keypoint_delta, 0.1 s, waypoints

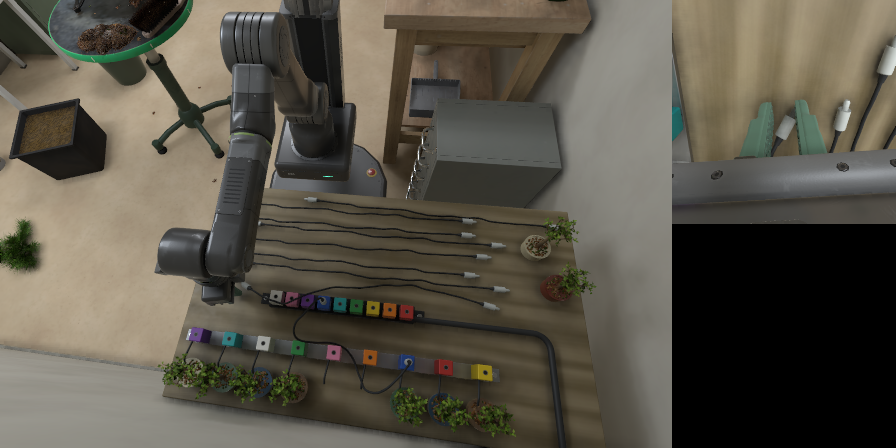R -267 717 180, 0 100 1, -8 -1 100, 20. Base. Camera 740, -6 91 41, 100 7 0

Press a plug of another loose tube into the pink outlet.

R497509501501500499501500499 B500500499
